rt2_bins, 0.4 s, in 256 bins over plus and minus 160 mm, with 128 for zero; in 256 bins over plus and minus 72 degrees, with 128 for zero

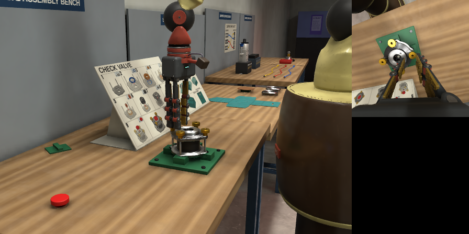R 491 44 134, 0 0 -100, 55 83 0, 34. Base. Camera 424 967 390, 8 -96 -26, -100 -8 0

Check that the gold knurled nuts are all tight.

0 125 136 126 127 128 168 189 128 128 128
